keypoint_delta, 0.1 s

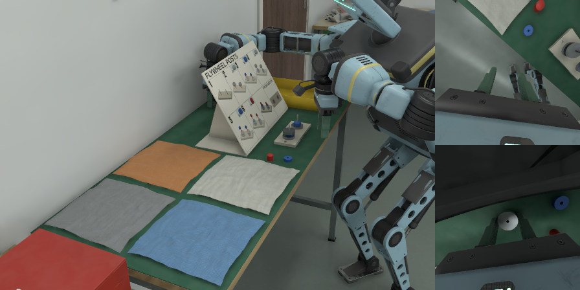R -47 703 1744, -10 99 6, 45 -1 89, 41. L 289 598 1233, -1 100 0, 2 0 100, 47. Base. Camera 721, -2 46 89, 100 4 0

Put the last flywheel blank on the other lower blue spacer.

R509487513502500506498500496 L500500500 B500500500
